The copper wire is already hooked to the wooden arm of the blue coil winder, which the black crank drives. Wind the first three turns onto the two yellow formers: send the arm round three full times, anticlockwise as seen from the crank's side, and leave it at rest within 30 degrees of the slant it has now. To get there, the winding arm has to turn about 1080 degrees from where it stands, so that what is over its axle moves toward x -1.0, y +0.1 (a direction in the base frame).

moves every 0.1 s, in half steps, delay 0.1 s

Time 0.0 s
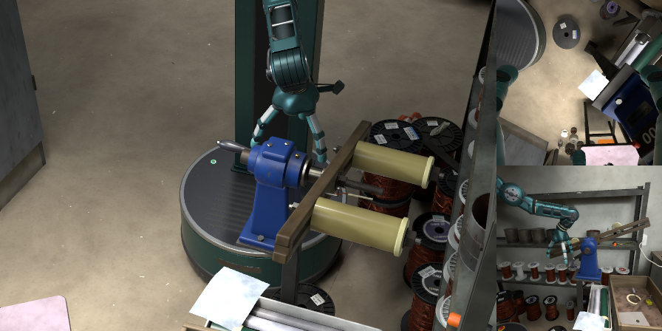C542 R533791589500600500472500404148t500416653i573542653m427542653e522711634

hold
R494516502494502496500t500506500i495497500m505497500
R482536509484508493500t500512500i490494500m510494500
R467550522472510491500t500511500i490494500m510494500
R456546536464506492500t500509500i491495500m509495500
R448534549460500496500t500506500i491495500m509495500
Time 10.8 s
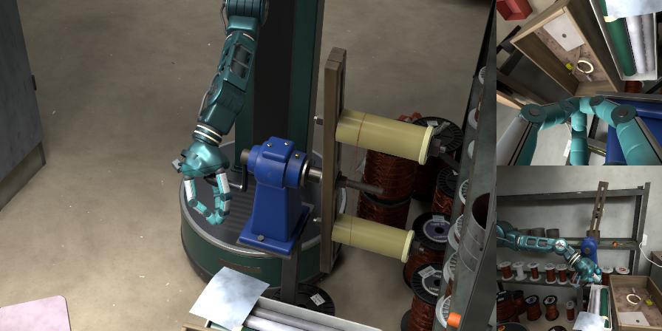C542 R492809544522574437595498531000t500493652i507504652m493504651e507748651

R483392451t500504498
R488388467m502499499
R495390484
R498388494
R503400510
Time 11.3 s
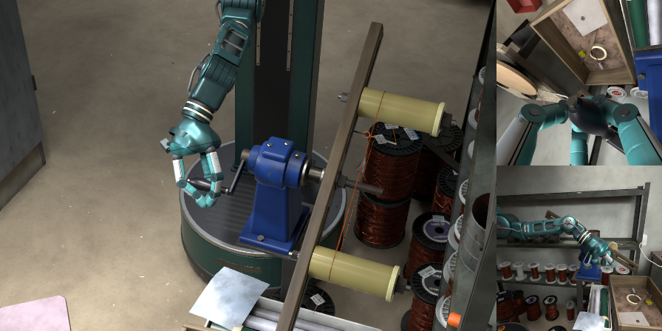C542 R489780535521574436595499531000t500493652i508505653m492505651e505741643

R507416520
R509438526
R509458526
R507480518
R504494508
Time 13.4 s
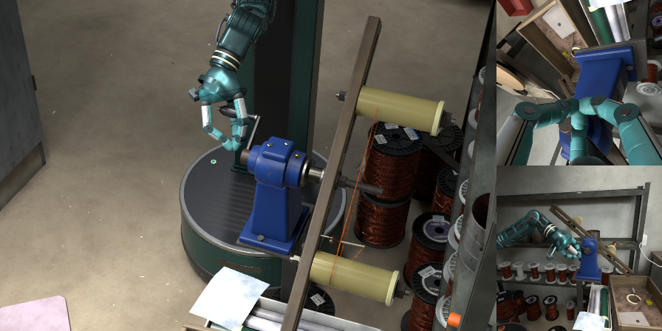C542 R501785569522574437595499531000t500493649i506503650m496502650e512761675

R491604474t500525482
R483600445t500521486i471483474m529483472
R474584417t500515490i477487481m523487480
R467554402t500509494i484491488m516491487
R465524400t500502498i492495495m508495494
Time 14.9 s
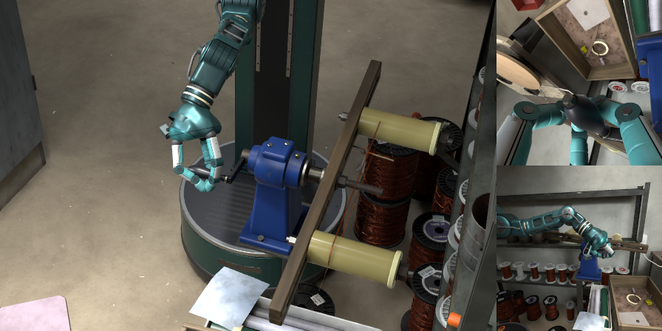C542 R489774536521574436595499531000t500493648i506503648m495503649e505741643

R530438583t500494502i502501501m498501501
R535462594t500494502i503502501m497502501
R535500600t500499500i498499499m501499499
R535538598t500515492i482490487m518489487
R530574581t500527483i470482473m533481471
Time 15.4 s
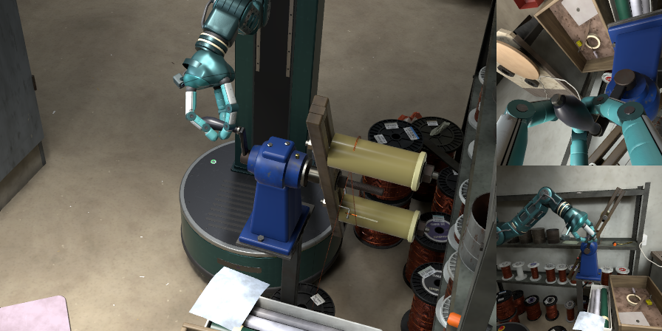C542 R496759556521573435595500531006t500486650i508505650m491505651e509751655

R521598559t500526483i470482471m535480467
R512610537
R507610524t500523484i469482472m533481469
R505604512t500523484
R500594502m533481468
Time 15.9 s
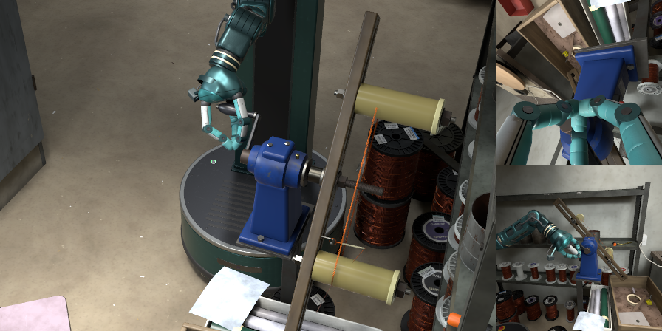C542 R501782569522574436595499531000t500494647i505503647m495503649e512761673

R497582490t500524484i469482471m534481467
R495568478t500520487i473484476m530483473
R495548476t500514491i479488483m523486481
R495532482t500508495i486492490m517490488
R495514490t500502498i493496496m509495494
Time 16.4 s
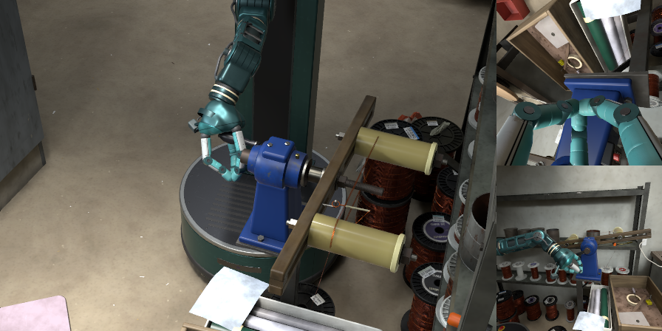C542 R500801567522574436595499531000t500493648i505503648m494503650e512761675

Rt500496501i502501501m501500499
Rt500495502i503502502m499500500
Ri502501501
Rt500503499i496498497m505497496
Rt500516491i481489485m520489484
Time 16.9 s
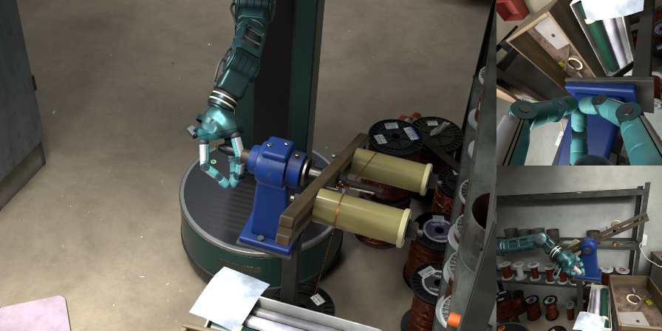C542 R500802566522574436595499531003t500488650i508505650m493504651e512761673

R500500502t500527482i470483471m531482470
Rt500523484i472484473m529483472
Rt500515490i479488482m522487481
Rt500509494i486492489m515491488
Rt500503498i494496496m508496495
Rt500496501i501501501m499500500
Rt500495502i504502502m497502502
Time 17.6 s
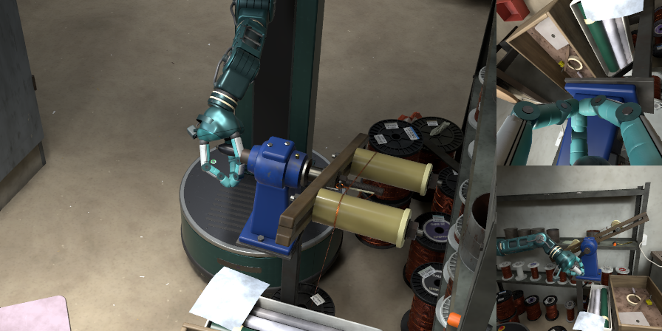C542 R500802566522574436595499531000t500492648i506504648m494503649e512761673

hold
R498494504t500496502i504503502m496502502
R493484514t500492502i509505502m491505502
R477476525t500486502i515508502m484509502
R458474534t500487501i514508502m485509501
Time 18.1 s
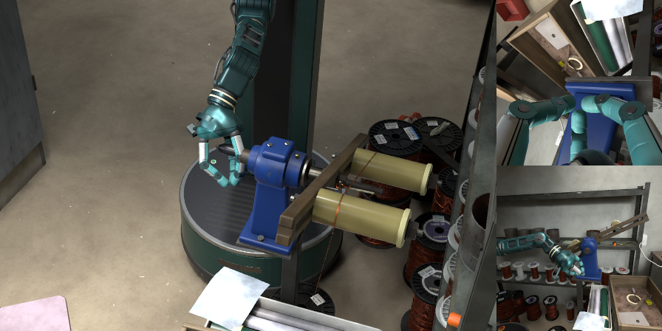C542 R499801567522574436595499531011t500485651i512507651m489506651e512761675

R442482535i509505501
R434490531m496502500
R437496525i501500500
R445498521
R463500514t500501500i499500500m501499500
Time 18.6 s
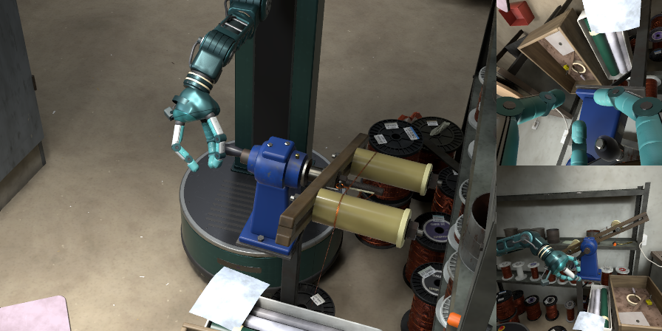C542 R486797575522574436595499531040t500472652i525514652m475514652e509762680

R482500507
hold
R500500500
Rt500498500i501500500m499500500
R486498505t500493500i505503500m494503500
R467496512t500487500i510506500m489506500
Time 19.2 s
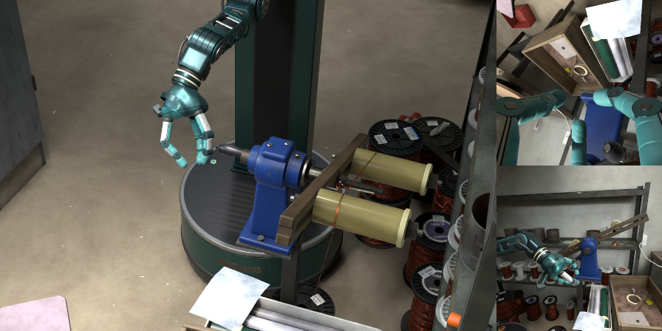C542 R481797577522574436595499531038t500473652i524514652m476514652e507763681

R445490519t500484500i514508500m486508500
R433482523t500482500i516509500m484509500
R437478521t500482500i517510500m484509500
R453480516t500482500i517510500m483510500
R473486511t500482500i517510500m483510500
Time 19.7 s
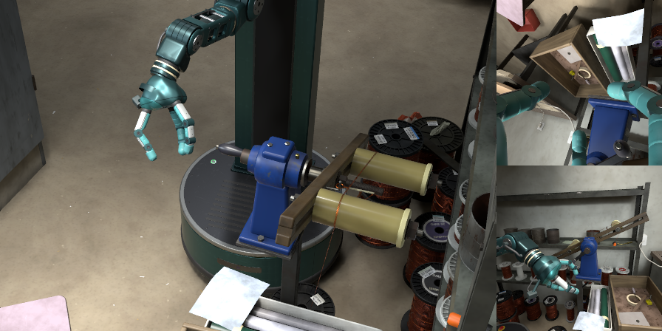C542 R468794582522574436595499531082t500450652i542524653m458524653e503762681

R488492505t500482500i516509500m483510500
Rt500483500i516509499m484509499
Rt500485500i515509499m485509499
Rt500491501
Rt500493500
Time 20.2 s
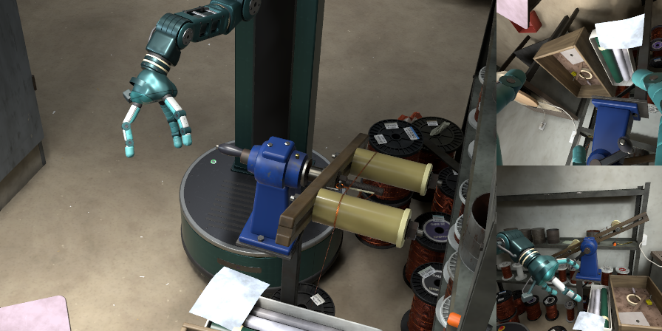C542 R464792583522574436595499531139t500422652i567539652m433539653e502762680

hold
hold
hold
hold
hold
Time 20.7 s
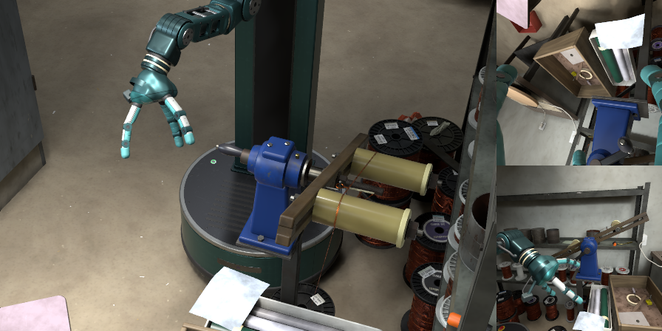C542 R464792583522574436595499531148t500415652i573542652m427542652e502762680

hold
hold
hold
hold
hold
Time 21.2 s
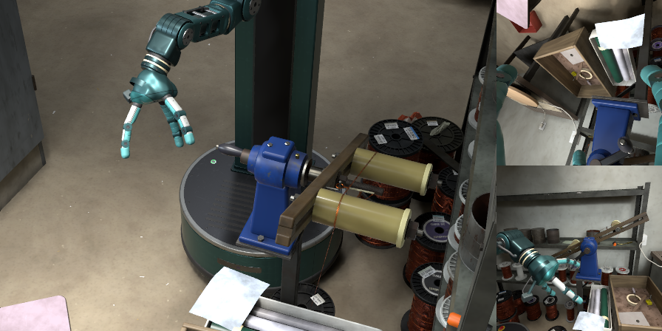C542 R464792583522574436595499531148t500415652i573542652m427542652e502762680

done
